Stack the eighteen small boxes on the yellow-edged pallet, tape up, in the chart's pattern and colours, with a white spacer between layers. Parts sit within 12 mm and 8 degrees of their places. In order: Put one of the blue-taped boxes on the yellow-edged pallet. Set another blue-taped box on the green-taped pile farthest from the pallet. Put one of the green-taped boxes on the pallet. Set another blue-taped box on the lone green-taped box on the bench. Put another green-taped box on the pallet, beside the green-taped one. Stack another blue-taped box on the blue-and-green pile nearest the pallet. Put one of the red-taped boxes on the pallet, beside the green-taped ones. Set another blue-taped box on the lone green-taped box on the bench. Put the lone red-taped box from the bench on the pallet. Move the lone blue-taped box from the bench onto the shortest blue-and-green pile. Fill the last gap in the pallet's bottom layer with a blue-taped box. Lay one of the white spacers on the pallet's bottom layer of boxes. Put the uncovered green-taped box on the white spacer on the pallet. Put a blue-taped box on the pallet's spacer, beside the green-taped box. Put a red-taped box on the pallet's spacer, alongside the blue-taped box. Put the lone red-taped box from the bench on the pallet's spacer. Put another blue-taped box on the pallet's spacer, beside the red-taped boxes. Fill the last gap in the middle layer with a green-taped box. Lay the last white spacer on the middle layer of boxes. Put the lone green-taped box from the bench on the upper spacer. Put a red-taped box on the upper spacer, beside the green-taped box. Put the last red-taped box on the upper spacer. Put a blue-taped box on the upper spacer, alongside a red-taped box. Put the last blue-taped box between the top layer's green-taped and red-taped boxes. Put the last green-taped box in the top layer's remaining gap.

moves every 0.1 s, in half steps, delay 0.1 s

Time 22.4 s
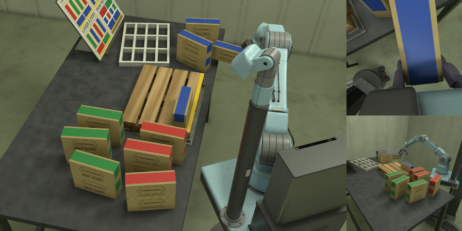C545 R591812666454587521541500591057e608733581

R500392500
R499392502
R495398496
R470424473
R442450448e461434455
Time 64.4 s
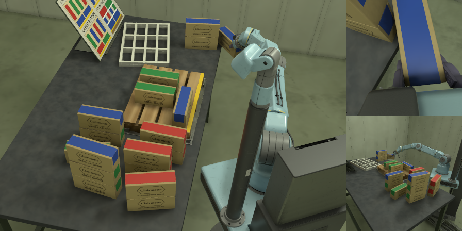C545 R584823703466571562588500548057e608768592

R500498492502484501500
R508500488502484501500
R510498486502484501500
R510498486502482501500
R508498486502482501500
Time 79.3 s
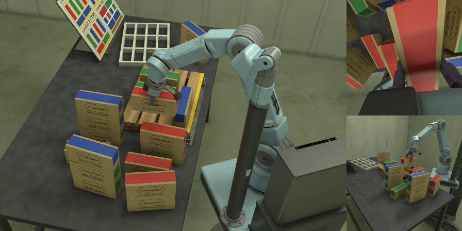C545 R488780546483599503519500598057e563688516

R465548579
R474570553
R488586528
R495580509
R498564499
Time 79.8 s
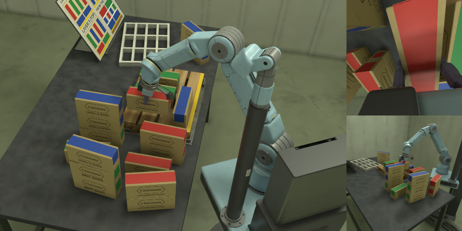C545 R481798562483598503520501598057e551699530

R501534496
R501508498
hold
hold
hold
R500498500502500499500
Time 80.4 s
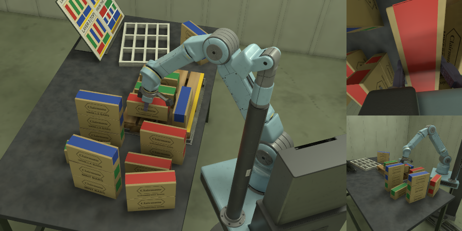C545 R481804561483598503520501598057e547702533

R500498500
R500504500
R502514501
R500522500
R500524500
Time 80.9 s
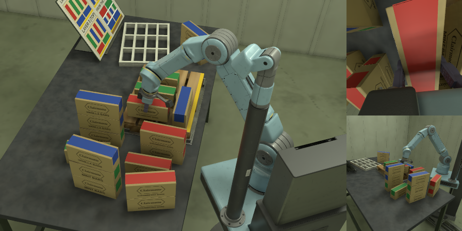C545 R481807561483599504520500598057e545704533

R500518500
R502508499
hold
hold
R500504500500500500515
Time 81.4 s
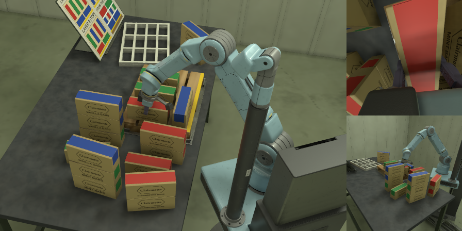C545 R481809561483598504520500598057e545704534

hold
hold
hold
R501490498
R500470494
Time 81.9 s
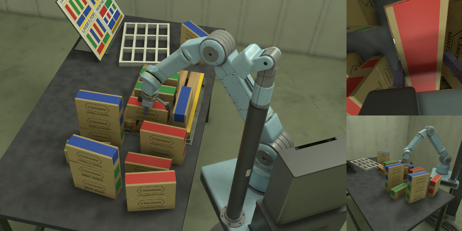C545 R481810561483598504520500598072e544705534

R499444496
R501420502499502502500
R516418525500510506500
R532430557504518516500
R542454579505524520500
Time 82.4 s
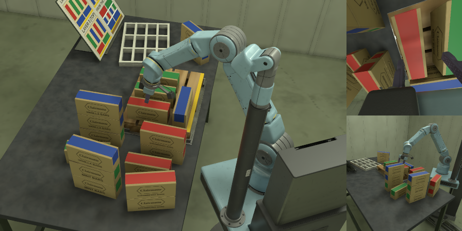C545 R484791567478597507527500596072e555696530

R547468588507526521500
R551476592509526521500
R553482592509526519500
R552486594509528519500
R554490595512526518500
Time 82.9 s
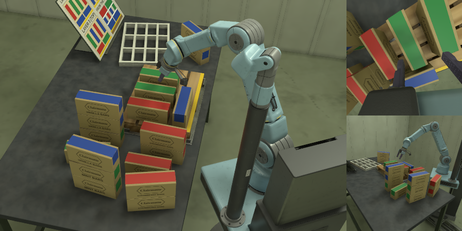C545 R497784589464591519548500588072e566693534

R555494593512524516500
R553496592512524516500
R554498595512522516500
R556498595513522514500
R556502595511522512500
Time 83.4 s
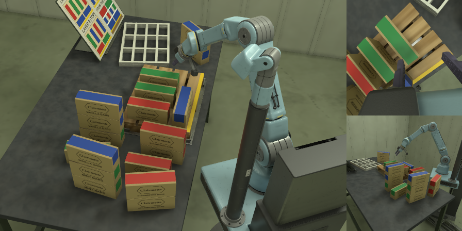C545 R513783618457581540568500573072e577696544

R553504592511518512500
R555508593512516510500
R555508591510516507500
R553510590509514507500
R555516591507512506500
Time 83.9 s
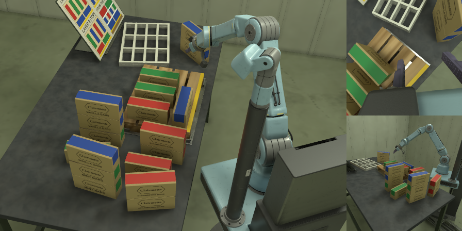C545 R528785643458573554579500562072e585703557

R554520588505508504500
R554524588
R552532586502500501500
R548540580
R540548565
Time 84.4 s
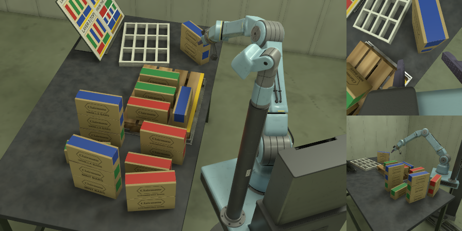C545 R541791665458571557581500559072e593715570

R527554545
R514542523
R506520508
hold
R498500499
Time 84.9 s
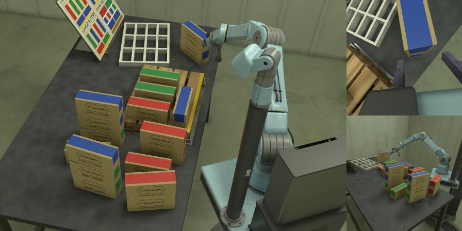C545 R547801674458571557581500559072e597727578

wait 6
R499500498
hold
R500500500
hold
R499502504
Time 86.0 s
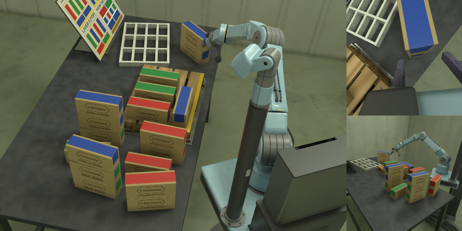C545 R547801673458571557581500559072e597727578

R489504518
R479508531
R472510540
R474510540
R479510538
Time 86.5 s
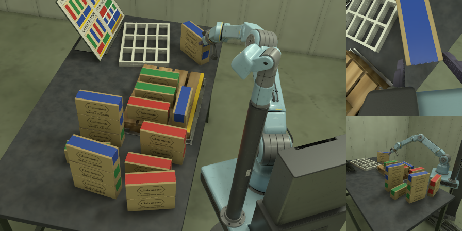C545 R542803680458571557581500559072e592732581

R487508530
R493504517
R496500505
hold
R502500501
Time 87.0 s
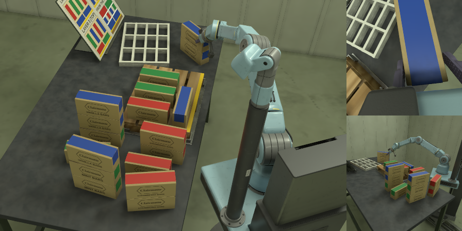C545 R540804686458571557581500559072e588740585

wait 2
R500500500500500500460
R500500500500500500460
R500500500500500500460
R500500500500500500460
R500500500500500500490
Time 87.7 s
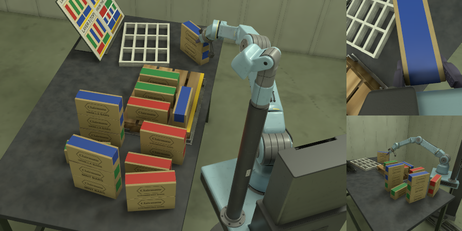C545 R540804686458571557581500559057e588740585

R500500500500500500490
R499486498500500500490
R495458495
R488426482502496501500
R481406465502494501500
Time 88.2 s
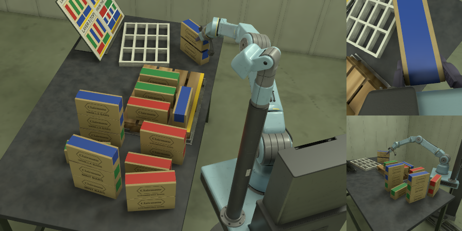C545 R539798685458571556581500559057e587738584

R471408450502492501500
R462416437502492501500
R458428428502490501500
R454434422502488501500
R450444421502488501500
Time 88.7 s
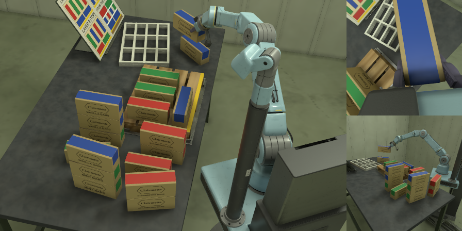C545 R528775666453571552575500566057e587715569

R449450417502486501500
R448454412502486501500
R448458412501486502500
R445462409499486502500
R447466410500486500500
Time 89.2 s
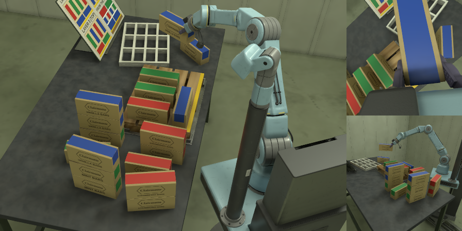C545 R514764642447571546566501575057e585702555

R445468409502486501500
R445470407502486501500
R447474408502486501500
R447476410502486501500
R443478407499486502500
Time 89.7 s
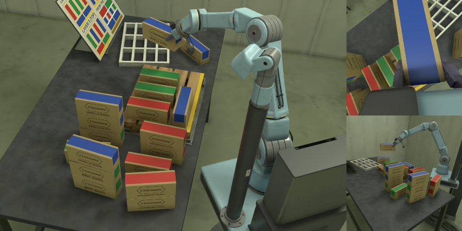C545 R501757620442571540556500583057e583694544

R445480407501486502500
R445482407502486501500
R445484407502486501500
R443486407500486500500
R445488407499486502500
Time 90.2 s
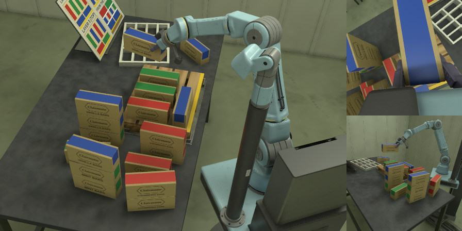C545 R485753594437571531545500589057e579689532

R445490407501486502500
R444492405502486501500
R443494402502486501500
R445498403501486502500
R446498405501484502500
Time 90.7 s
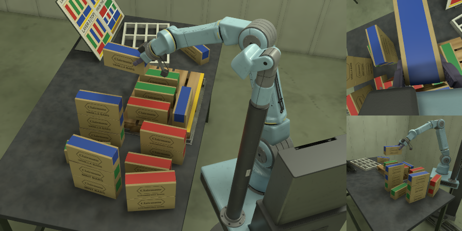C545 R468751565433571522532500595057e572686521

R443500407501484502500
R444504405501486502500
R444508405502486501500
R445512403502486501500
R446516405501486502500
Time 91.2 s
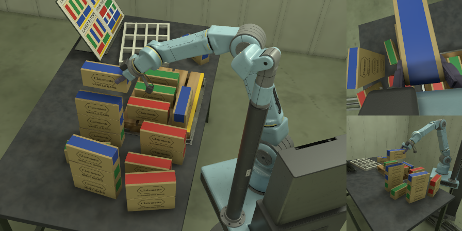C545 R453753539431571513518500598057e563688515

R447522408501486502500
R448530412499486502500
R453546418499488502500
R460560430502490501500
R473578451502494501500
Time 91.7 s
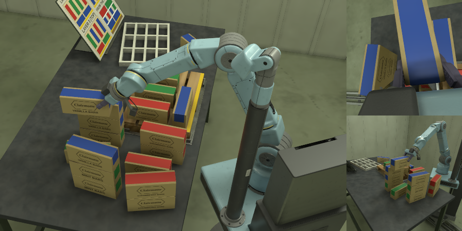C545 R441763518429571505507500600057e552691510

R488596478
R499602496
R502604501
R502596501
R504578501
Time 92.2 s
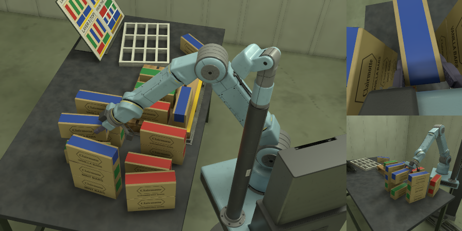C545 R438790513430571503505500600057e538700507

R504550501501498502500
R502520501
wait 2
R500498500
hold
R500504500
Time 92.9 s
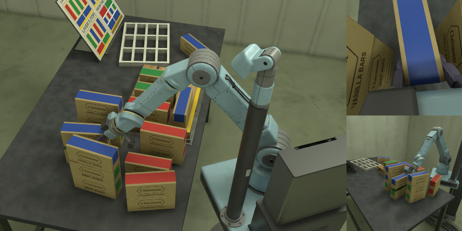C545 R438799513429571503504500600057e531705507

R500514500
R500522500
R502524501
R502518501
hold
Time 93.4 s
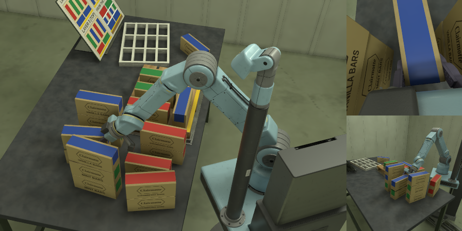C545 R438804513429571503504500600057e529707507

hold
R500504500500500500515
hold
hold
hold
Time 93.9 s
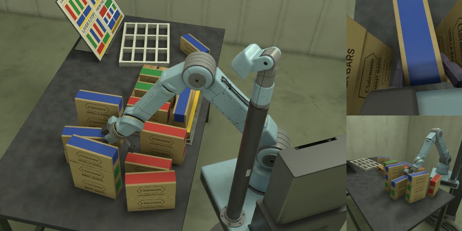C545 R438805513429571503504500600071e528708507

R500496500
R501478498
R502454494
R511432491499502496500
R524422488499504489500
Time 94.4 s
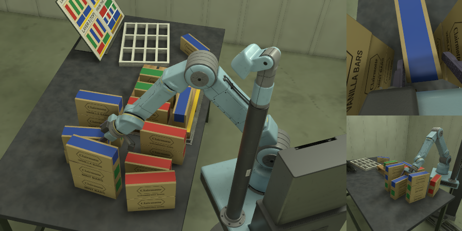C545 R439798512429571503505500600072e534703505

R554444480498506479500
R582478469497506468500
R593506466496508462500
R597520467496508462500
R597532465496508462500
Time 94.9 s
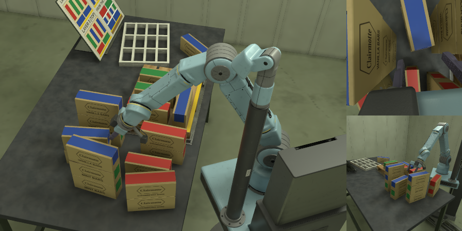C545 R455789506447585505510500599072e545694499

R595542467496508463500
R591558466493508465500
R581570471495508467500
R556572481496506476500
R531564488498502487500
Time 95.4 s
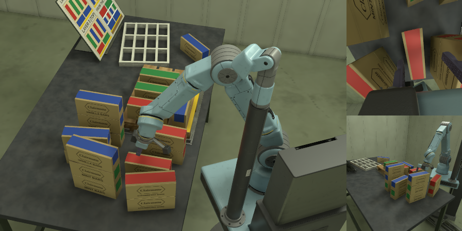C545 R480802498477597504518500598072e546692494

R514540496
hold
hold
hold
hold
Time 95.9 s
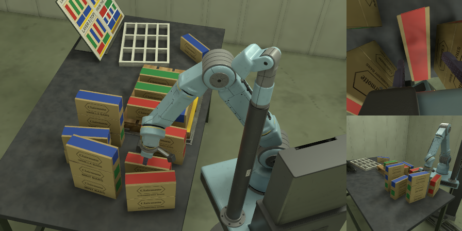C545 R484811496483598503519500598072e542695494

hold
R498520499
R499540498
R498548499
R501548502
R503542505
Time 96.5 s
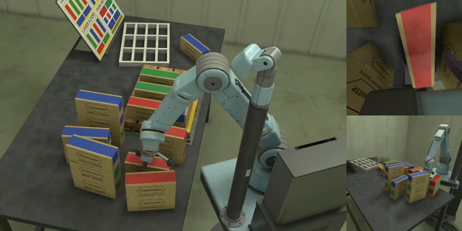C545 R483819496483598503519500598072e535701494

R503532505
R501516504
hold
hold
R500500500502500501460
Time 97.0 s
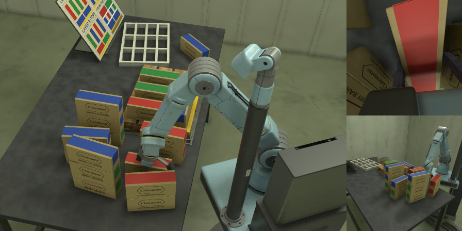C545 R483825497483598503519501598072e532703494

R500500500502500501460
R500500500500500500460
R500500500500500500460
R500500500500500500490
R500500500500500500490
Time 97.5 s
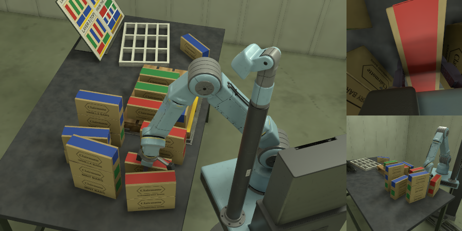C545 R483825497483598503519500598057e532703493

R500496500500500500490
R500472500
R500442500
R500414500500500500500
R500398500
